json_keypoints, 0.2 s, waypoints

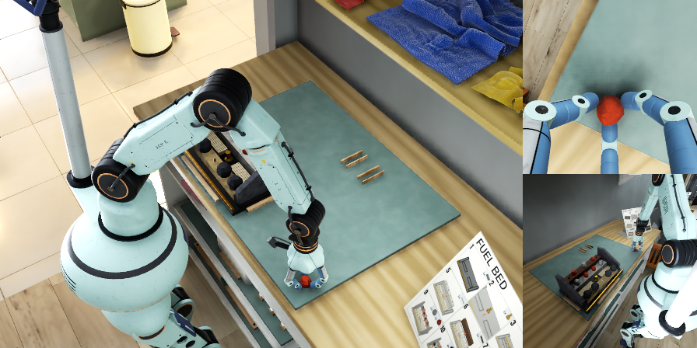R 283 -345 29, 0 0 -100, 100 4 0, 27, tips 0 -22 146, 19 11 146, -18 10 147. Base. Camera -273 -1142 1436, 34 61 -72, 85 -53 -5
{"arm": {"points": [282.7, -345.3, 149.5, 259.1, -346.4, 29.4, 306.6, -344.3, 29.5], "thumb": [0.0, -22.0, 146.1], "index": [19.2, 10.8, 146.4], "middle": [-18.5, 10.3, 146.6]}, "base": [0.0, 0.0, 0.000]}

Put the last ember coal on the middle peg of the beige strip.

{"arm": {"points": [282.5, -345.1, 161.4, 267.7, -345.8, 41.4, 297.9, -344.7, 41.4], "thumb": [0.0, -13.4, 142.4], "index": [8.6, 5.2, 140.8], "middle": [-7.0, 4.8, 141.1]}, "base": [0.2, -0.3, 0.000]}
